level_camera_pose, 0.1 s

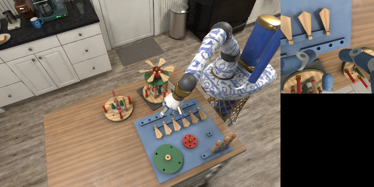R 71 816 499, -32 95 3, -91 -32 27, 40, tips 0 -28 146, 25 14 147, -24 14 146. Base. Camera 1033, -7 79 61, 100 8 0
R518704375468595503409468527040t500500500i500500500m500500500 B500500500

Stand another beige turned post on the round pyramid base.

R531703366477597502408477532040
